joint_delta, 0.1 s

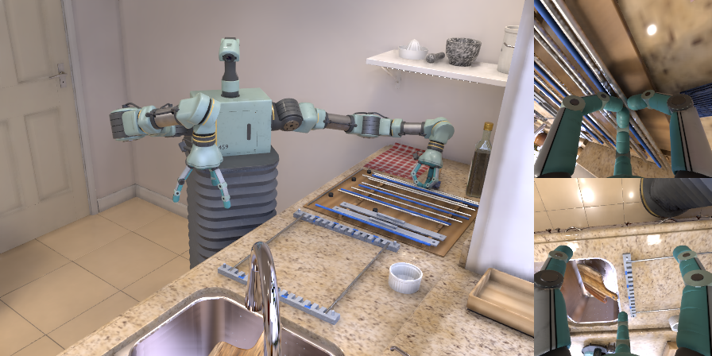R joints 108 29 -85 78 -127 135 88, 548 -176 491, 0 0 -100, -5 100 0, 142, tips 0 -82 147, 71 41 147, -71 41 147. L joints 148 107 -126 56 -131 128 40, 247 711 273, 29 -37 -88, -55 69 -47, 7, tips 0 16 133, 8 -4 133, -8 -4 133. Torso joints 370. Base. Camera 1805 -366 1128, -87 25 -42, 27 96 2

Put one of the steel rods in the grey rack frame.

R500499500500500500500500 L501500498499500499500494t500500500i497501500m504502500 B500500500
